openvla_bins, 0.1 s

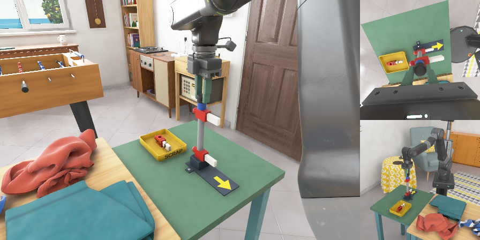R 68 -71 658, 1 90 44, 47 39 -79, 31. Base. Camera 493, -1 -90 -44

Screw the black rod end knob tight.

128 128 128 128 128 128 0 128 128 128
